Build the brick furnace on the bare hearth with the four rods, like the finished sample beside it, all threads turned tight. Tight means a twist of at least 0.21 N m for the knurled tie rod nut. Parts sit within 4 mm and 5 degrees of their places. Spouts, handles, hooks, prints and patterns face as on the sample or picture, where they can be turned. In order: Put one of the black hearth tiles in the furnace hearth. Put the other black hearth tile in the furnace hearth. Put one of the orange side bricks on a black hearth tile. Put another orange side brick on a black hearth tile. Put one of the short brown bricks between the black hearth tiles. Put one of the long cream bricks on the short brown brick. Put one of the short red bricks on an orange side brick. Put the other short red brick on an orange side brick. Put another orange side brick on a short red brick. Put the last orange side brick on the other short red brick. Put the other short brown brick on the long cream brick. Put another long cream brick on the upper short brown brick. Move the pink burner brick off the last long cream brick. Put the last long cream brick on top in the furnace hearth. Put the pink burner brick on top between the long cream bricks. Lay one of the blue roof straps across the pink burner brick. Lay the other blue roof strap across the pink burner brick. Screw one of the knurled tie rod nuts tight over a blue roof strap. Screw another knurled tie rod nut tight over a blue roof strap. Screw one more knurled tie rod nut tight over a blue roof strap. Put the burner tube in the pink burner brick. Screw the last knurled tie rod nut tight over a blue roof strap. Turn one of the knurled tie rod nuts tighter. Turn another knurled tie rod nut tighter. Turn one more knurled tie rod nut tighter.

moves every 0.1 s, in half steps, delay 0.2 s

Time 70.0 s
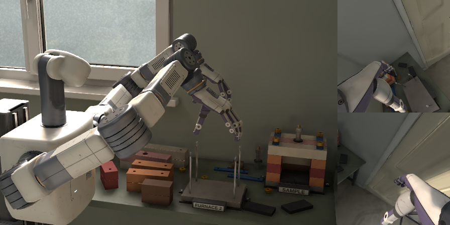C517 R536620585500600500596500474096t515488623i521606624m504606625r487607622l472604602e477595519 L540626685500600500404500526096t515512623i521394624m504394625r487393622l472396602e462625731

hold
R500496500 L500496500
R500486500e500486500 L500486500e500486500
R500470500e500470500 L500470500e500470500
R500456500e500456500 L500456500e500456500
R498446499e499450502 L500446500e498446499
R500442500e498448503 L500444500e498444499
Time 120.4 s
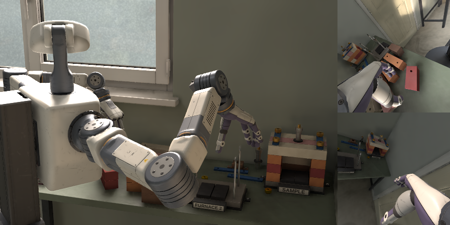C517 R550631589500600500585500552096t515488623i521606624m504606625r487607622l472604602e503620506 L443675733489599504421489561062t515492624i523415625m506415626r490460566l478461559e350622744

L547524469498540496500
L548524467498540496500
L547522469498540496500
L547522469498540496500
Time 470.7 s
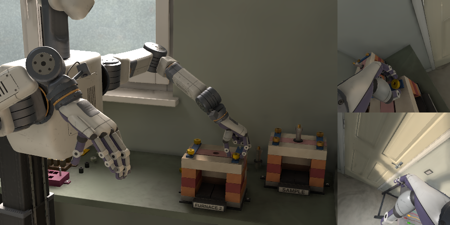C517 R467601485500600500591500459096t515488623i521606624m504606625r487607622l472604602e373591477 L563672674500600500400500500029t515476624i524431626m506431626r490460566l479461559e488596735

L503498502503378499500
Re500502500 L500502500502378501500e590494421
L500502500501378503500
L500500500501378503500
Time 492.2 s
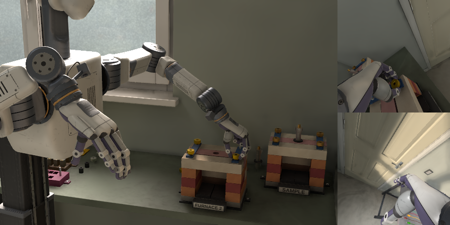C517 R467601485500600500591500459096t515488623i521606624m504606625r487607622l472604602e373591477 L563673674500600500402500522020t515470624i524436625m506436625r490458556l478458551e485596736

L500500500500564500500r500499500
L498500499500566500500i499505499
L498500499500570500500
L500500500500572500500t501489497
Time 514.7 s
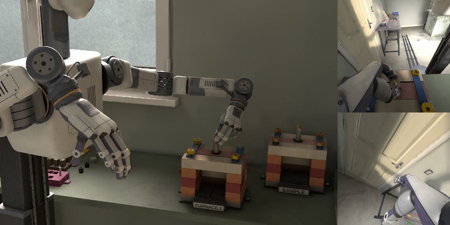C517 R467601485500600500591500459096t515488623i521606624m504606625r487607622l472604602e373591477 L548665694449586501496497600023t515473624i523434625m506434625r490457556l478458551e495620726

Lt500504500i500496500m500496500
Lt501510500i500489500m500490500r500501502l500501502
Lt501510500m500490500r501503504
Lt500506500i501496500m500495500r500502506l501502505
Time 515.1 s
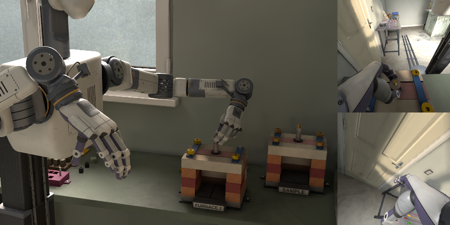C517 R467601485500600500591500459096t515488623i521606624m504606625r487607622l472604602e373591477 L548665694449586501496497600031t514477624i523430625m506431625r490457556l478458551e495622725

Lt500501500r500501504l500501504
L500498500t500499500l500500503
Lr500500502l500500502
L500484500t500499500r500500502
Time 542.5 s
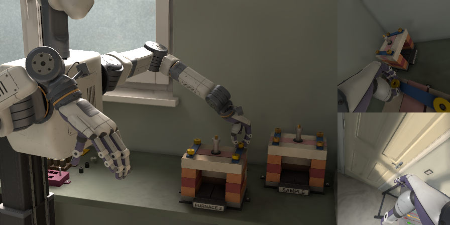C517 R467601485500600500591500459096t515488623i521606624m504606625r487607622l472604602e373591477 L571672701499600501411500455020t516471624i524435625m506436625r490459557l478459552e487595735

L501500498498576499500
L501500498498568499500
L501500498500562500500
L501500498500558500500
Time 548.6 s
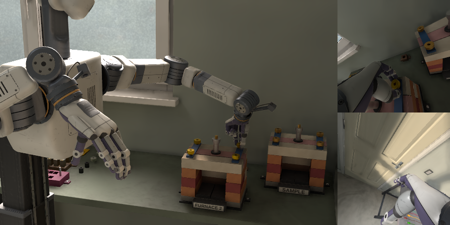C517 R467601485500600500591500459096t515488623i521606624m504606625r487607622l472604602e373591477 L571672701501600500514500401029t515475625i524431625m506431626r490460566l479461560e508606719

L497502501502454501500e516502479
L497500501500480500500
hold
L500500500
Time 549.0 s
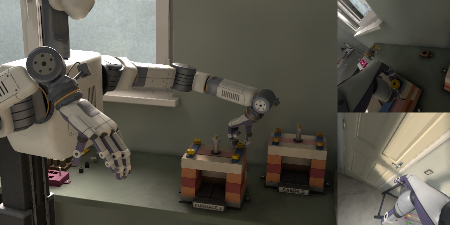C517 R467601485500600500591500459096t515488623i521606624m504606625r487607622l472604602e373591477 L571673701500600500571500430029t515475625i524431625m506431626r490460566l479461560e515610711

hold
Lt500495500i500505500m500505500
Lm500506500
Lt499495500i500505500m500506500
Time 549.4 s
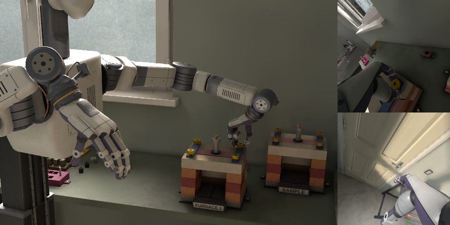C517 R467601485500600500591500459096t515488623i521606624m504606625r487607622l472604602e373591477 L571672701500600500573500431029t515475625i524431625m506431626r490460566l479461560e515609711

L500500500500502500500t500497499i499501500m500502499
L500500500500506500500t500490497i499504499m500504498r500500498l500500499
L500500500500518500500t501483495i499507498m500507497r500500497l500500497
L500500500500534500500t501482494i499508497m499508496
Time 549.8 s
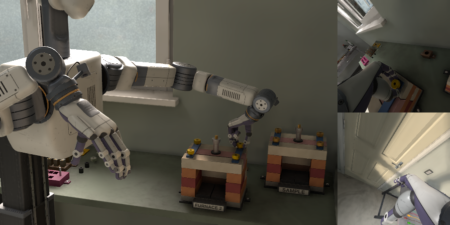C517 R467601485500600500591500459096t515488623i521606624m504606625r487607622l472604602e373591477 L571672701500600500572500431023t515473625i524435626m506435626r490460566l479461560e515609711

L500500500500564500500t501482494i499509497m499509496r500500497l501500497
L500500500500592500500t501483495r500500497
L499498502500610500500m500508497l501499498
L499498502500612500500r500500497l500500498
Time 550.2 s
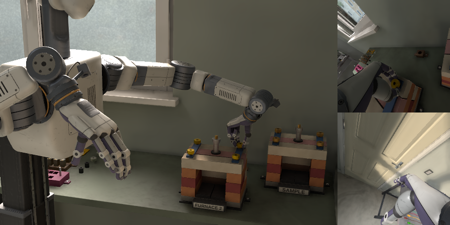C517 R467601485500600500591500459096t515488623i521606624m504606625r487607622l472604602e373591477 L571673701500600500554500416020t516471624i524435625m506436625r490460563l479461557e513608714

L500500500500614500500
L500500500500614500500t500483495r500499497l500500498
L500498500498616499500
L502498501498614499500
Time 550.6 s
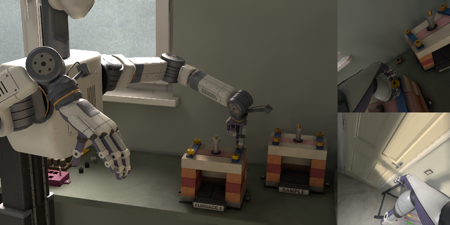C517 R467601485500600500591500459096t515488623i521606624m504606625r487607622l472604602e373591477 L571673701499600500490500400020t516471624i524436625m506436625r490460560l479460554e502603725

L502500501500614500500r500499498l500499498
L500500500500612500500
L500498500498600499500e447472525
L500500500497584501500r499499499l500499499
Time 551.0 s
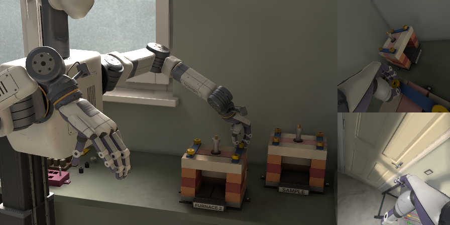C517 R467601485500600500591500459096t515488623i521606624m504606625r487607622l472604602e373591477 L571673701499600500416500445020t516471624i524436625m506436625r490459558l479460552e488595735

L501500498497576501500
L501500498498568499500
L501500498498562499500
L500500500500556500500
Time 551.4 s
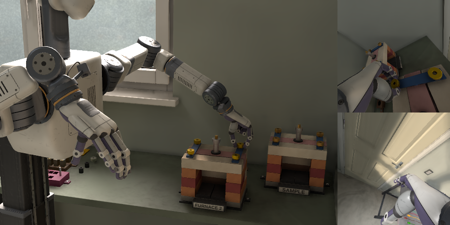C517 R467601485500600500591500459096t515488623i521606624m504606625r487607622l472604602e373591477 L571673701499600500400499505020t516470624i524436625m506436625r490458556l478458551e480591738

L501500498500556500500
L501500498500560500500
L501500498500564500500
L501500498500566500500
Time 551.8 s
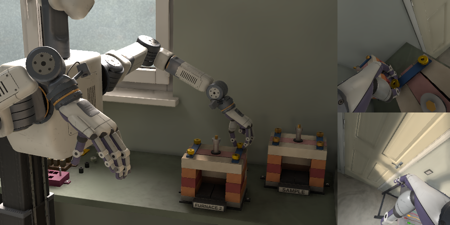C517 R467601485500600500591500459096t515488623i521606624m504606625r487607622l472604602e373591477 L571673701499600500410499544020t516471624i524436625m506436625r489458556l478458550e480590738

L501498498498572499500
L501498498498588499500t499483495r500499500
L501500498500604500500
L501498498500614500500
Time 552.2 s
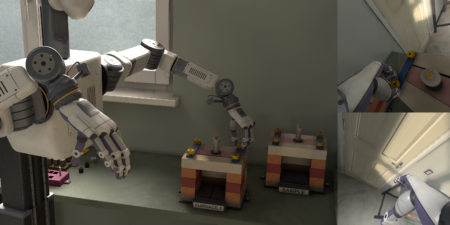C517 R467601485500600500591500459096t515488623i521606624m504606625r487607622l472604602e373591477 L571673701500600500438499579020t516471624i524436625m506436625r489458556l478458550e485594736

L499498497500616500500
L499498497500616500500e593536427
L499500497502616501500
L499498497502618501500e582514415
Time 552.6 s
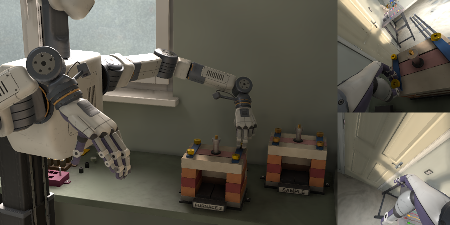C517 R467601485500600500591500459096t515488623i521606624m504606625r487607622l472604602e373591477 L571673701501600500508500600020t516471624i524436625m506436625r490457556l478458550e499602727

L499498497502614501500
L499498497502616501500
L498498499502608501500
L498498499503584499500
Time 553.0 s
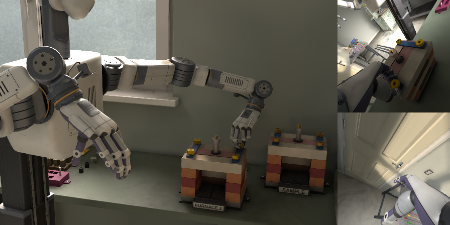C517 R467601485500600500591500459096t515488623i521606624m504606625r487607622l472604602e373591477 L571673701501600499576500565020t516471624i524436625m506436625r490457556l478458550e515605712

L498498499503556499500
L498498499503526499500
hold
hold
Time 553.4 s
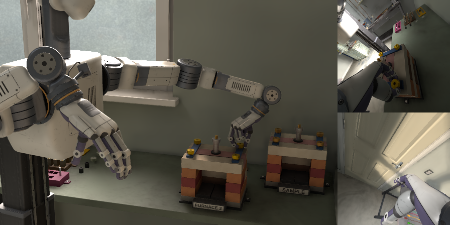C517 R467601485500600500591500459096t515488623i521606624m504606625r487607622l472604602e373591477 L571673701500600499599500512020t516471624i524436625m506437625r490457556l478458550e519605706

L498498499502498501500t499488497i499505499m500504499
L498498499502492501500t500497500i500501500m500501500
L498498499503474499500t500502500i500499500m500499500e502496501
L500498500503452499500t500503500i500497500m500497500
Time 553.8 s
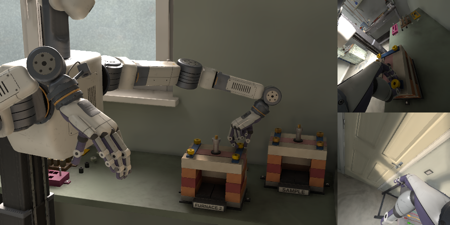C517 R467601485500600500591500459096t515488623i521606624m504606625r487607622l472604602e373591477 L571673701500600499600500509020t516471624i524436625m506436625r490457556l478458550e519605706

L499500502503424499500t500502499m500497499
L499502502500402500500i500498500
L501502503500390500500t500501500
L499500504500386500500m500499500e439486575
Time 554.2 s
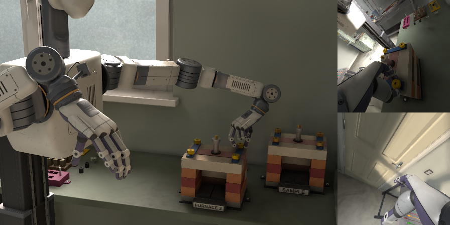C517 R467601484500600500591500459096t515488623i521606624m504606625r487607622l472604602e373591477 L571672700500600500592500538026t516475625i525433625m506434625r490457556l478458550e519606707

L498500503501386498500
L497498501501384498500r500500503l500501501
L498498499498386499500i499499500m500499501r500502506l501502505
L499498502498384499500r500501504l501502504
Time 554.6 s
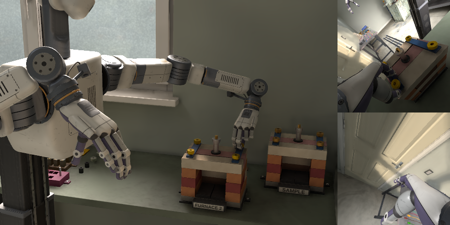C517 R467601485500600500591500459096t515488623i521606624m504606625r487607622l472604602e373591477 L571673701500600500541500591029t516476624i525432625m506432625r490457556l478458550e508604720

L499500502499386497500r500502506l501501506
L499500502501390498500m501500500
L498500499501408498500t499499500l500500504
L498498499499424497500r500500502
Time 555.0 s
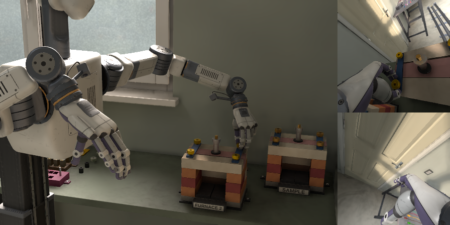C517 R467601485500600500591500459096t515488623i521606624m504606625r487607622l472604602e373591477 L571673701499600500464499593030t516476624i524431625m506431626r490459562l479461555e490597733

L499500497499436497500
L500500500500440500500r500500501
L500500500500442500500
L500500500498442499500
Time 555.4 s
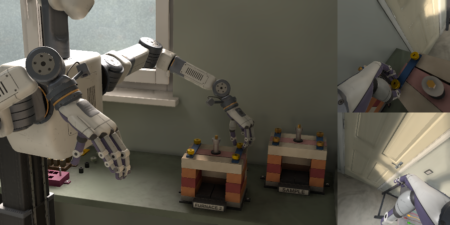C517 R467601485500600500591500459096t515488623i521606624m504606625r487607622l472604602e373591477 L571673701500600501423499564029t515475624i524431625m507431625r490459565l478461559e481591738

L499500497498444499500
L501500498500440500500
L502500501500432500500
L502498501500424500500
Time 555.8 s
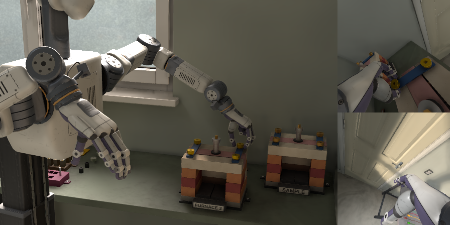C517 R467601485500600500591500459096t515488623i521606624m504606625r487607622l472604602e373591477 L571673701500600500404500529029t515475624i524431625m507431625r490460566l478461559e480589738

L502498501501416498500
L503500499501404498500
L503500499500392500500
L503500499500386500500
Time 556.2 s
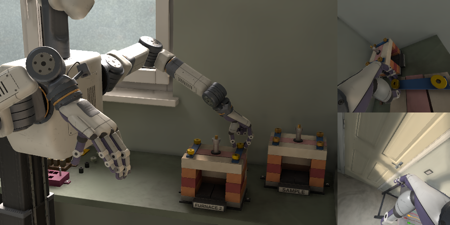C517 R467601485500600500591500459096t515488623i521606624m504606625r487607622l472604602e373591477 L571673701499600500403499475029t515475624i524431625m507431625r490460566l478461559e483591737

L500500500502384501500e576546454
L500502500502386501500
L501500498499386502500
L498502499499384502500e568532440
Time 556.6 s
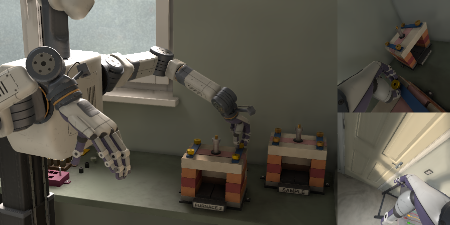C517 R467601485500600500591500459096t515488623i521606624m504606625r487607622l472604602e373591477 L571673701500600500446500416029t515475624i524431625m507431625r490460566l478461559e495600731

L498502499501386503500
L501500498501386503500
L501502498499398502500
L498502499499422502500e529514464
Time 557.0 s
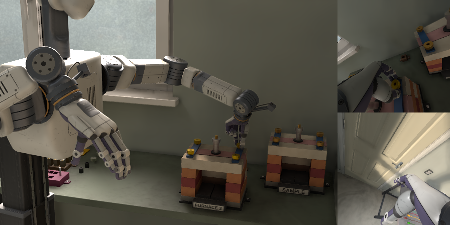C517 R467601485500600500591500459096t515488623i521606624m504606625r487607622l472604602e373591477 L571672701501600500522500402029t515475625i524431625m507431625r490460566l478461559e508607719

L497502501500452500500
L500500500500478500500e508492491
L500500500500492500500
hold
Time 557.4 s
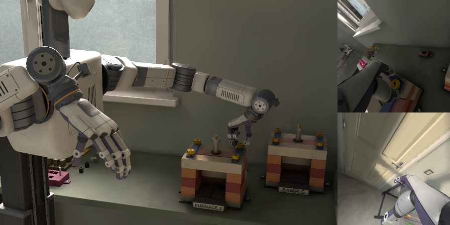C517 R467601485500600500591500459096t515488623i521606624m504606625r487607622l472604602e373591477 L571673701500600500570500429029t515475624i524431625m507431625r490460566l478461559e514610712

hold
L500502500500502500500t500496500i500504500m500504500
Lt500494500i500505500m500505500
L500500500500504500500i500505500m500505500
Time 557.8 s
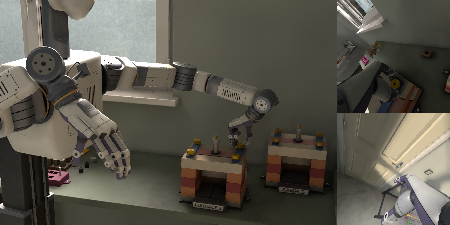C517 R467601485500600500591500459096t515488623i521606624m504606625r487607622l472604602e373591477 L571673701500600500573500432028t515475624i524431625m507431625r490460566l478461559e515609711

L500500500500506500500t500499500i500501500m500501500
L500500500500518500500t501492498i499503499m499503498r500500499
L500500500500536500500t501486496i499506498m499506497r500500497l501500498
L500500500500568500500t502481494i499509497m499509496
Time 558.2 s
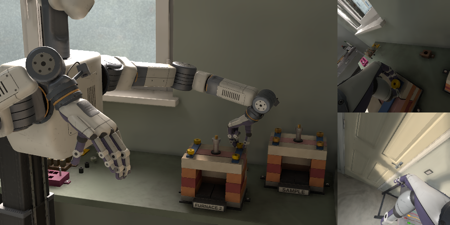C517 R467601485500600500591500459096t515488623i521606624m504606625r487607622l472604602e373591477 L571673701500600500571500430023t515473625i524435626m507435626r490460566l478461559e515609711

L499500502500596500500t501483494m500508497r500500497l501499497
L499498502500610500500i499509497m500508497r500500497
L499498502500614500500t500483495l501500498
L502498501500616500500r500500497l500500498
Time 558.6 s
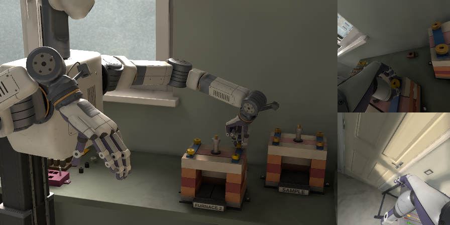C517 R467601485500600500591500459096t515488623i521606624m504606625r487607622l472604602e373591477 L571673701500600500527500404020t516471624i524435625m506436625r490460563l479460557e511607717

L500498500500616500500
L500498500498614499500r500499497l500500498
L500498500498614499500
L500498500498614499500r500499498l500499498
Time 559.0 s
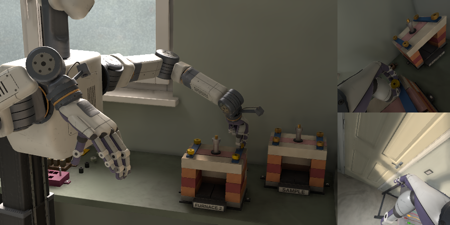C517 R467601485500600500591500459096t515488623i521606624m504606625r487607622l472604602e373591477 L571673701499600500450500413020t515471624i524436625m506436625r490460560l479460554e498601728

L500498500500610500500
L500498500498598499500
L501500498498584499500t500483495r500499499l500499499
L501500498498574499500
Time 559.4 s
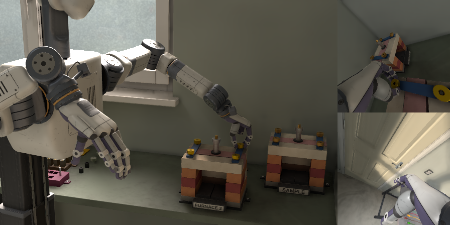C517 R467601485500600500591500459096t515488623i521606624m504606625r487607622l472604602e373591477 L571673701499600501404499473020t515470624i524435625m506436625r490459557l478459552e484593736

L501498498498568499500
L501498498498562499500
L502498501500558500500
L500498500500556500500
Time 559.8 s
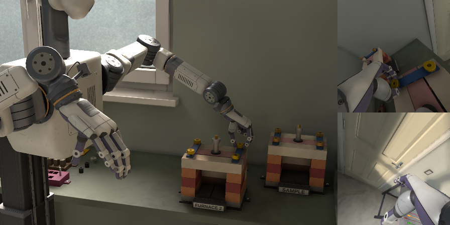C517 R467601485500600500591500459096t515488623i521606624m504606625r487607622l472604602e373591477 L571673701500600500403500522020t515470624i524436625m506435625r490458557l478458551e480589738

L501500498500558500500
L501500498500562500500
L501498498500566500500
L501498498500574500500
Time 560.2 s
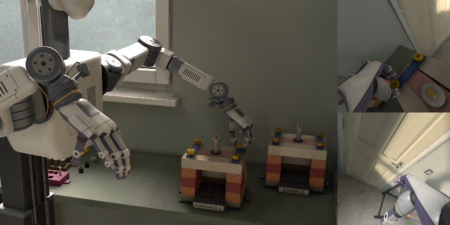C517 R467601485500600500591500459096t515488623i521606624m504606625r487607622l472604602e373591477 L571673701500600500418499558020t515471624i524436625m506436625r490458557l478458551e481590738

L501498498500592500500
L501498498498606499500t499483495r500499499
L501498498498614499500
L501498498500616500500e590542435
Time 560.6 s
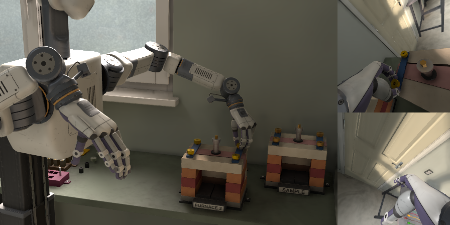C517 R467601485500600500591500459096t515488623i521606624m504606625r487607622l472604602e373591477 L571673701500600501461499592020t515471624i524436625m506436625r490458556l478458551e488595735

L499498497502616501500
L499498497502616501500e590524418
L499498497502616501500
L499498497502618501500
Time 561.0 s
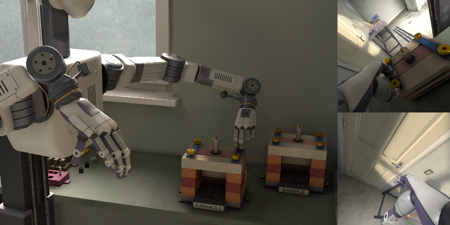C517 R467601485500600500591500459096t515488623i521606624m504606625r487607622l472604602e373591477 L571673701501600499538500593020t515471624i524436625m506436625r490457556l478458551e504604723

L499498497503616502500e550500435
L498498499503604502500
L498496499503580502500
L498498499502552501500
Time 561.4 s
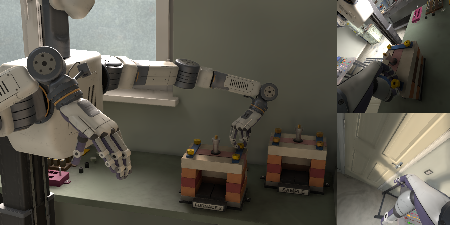C517 R467601485500600500591500459096t515488623i521606624m504606625r487607622l472604602e373591477 L571673701501600499592500539020t515471624i524436625m506436625r490457556l478458551e517606709

L498498499503526499500
hold
hold
hold
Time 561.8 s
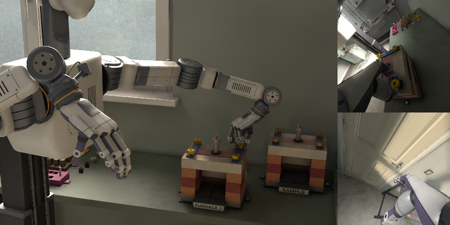C517 R467601485500600500591500459096t515488623i521606624m504606625r487607622l472604602e373591477 L571673701500600499600500509020t515471624i524436625m506436625r490457556l478458551e520605706

L498498499502498501500t499489497i499505499m501504499
L498498499502492501500t500498500i500501500m500501500
L498498499500474500500t500502500i500498500m500498500
L498498499501452498500t500503500i500497500m499496500
L499500502503424499500
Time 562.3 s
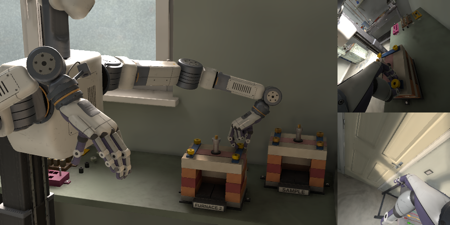C517 R467601485500600500591500459096t515488623i521606624m504606625r487607622l472604602e373591477 L571673701500600499599501512022t515472625i525435625m506435625r490457556l478458551e520605706

L499500502502402501500i500499500m500498500e473498537
L499502504500390500500
L498500503500386500500i500501500
L498500503500386500500
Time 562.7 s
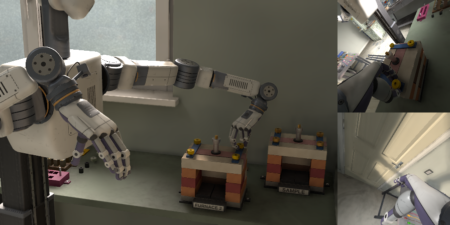C517 R467601484500600500591500459096t515488623i521606624m504606625r487607622l472604602e373591477 L571673700500600500579500562027t515475625i524433625m505432625r490457556l478458551e517606709

L499498502500386500500t500501500r500501501l500501501
L500500500499386497500i500499500r500501502l500500503
L498500499499386497500i499498500r500502506l500501504
L497500501499390497500r500501504l501503504
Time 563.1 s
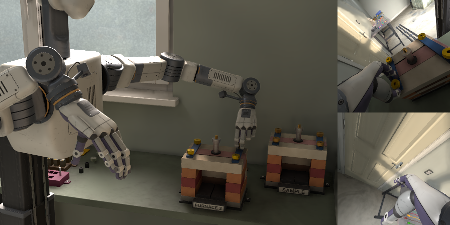C517 R467601485500600500591500459096t515488623i521606624m504606625r487607622l472604602e373591477 L571673701499600500512500599027t515475625i524433625m506432625r490458556l478459552e503603724

L497500501500392500500m501499500r500503504l501502504
L498500499500408500500r500502503
L498500499499424497500r500501503
L500500500499436497500l500500502e471484515
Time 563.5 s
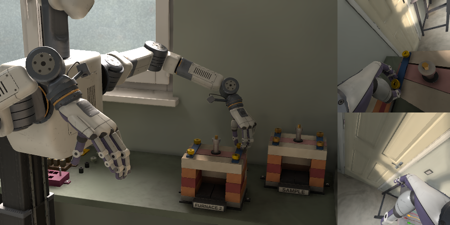C517 R467601485500600500591500459096t515488623i521606624m504606625r487607622l472604602e373591477 L571673701499600501441499581029t515475625i524431625m506431625r490460562l478461557e487595735

L500500500500438500500r500500502
L499500497500440500500r500499502
L498500499500444500500
L501500498498444499500
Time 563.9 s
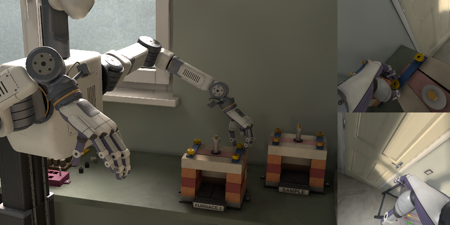C517 R467601485500600500591500459096t515488623i521606624m504606625r487607622l472604602e373591477 L571673701499600500412499547029t515475625i523431625m507431625r490461565l478461559e481591738

L500500500500440500500
L502500501500432500500
L503498499501426498500
L503498499501416498500
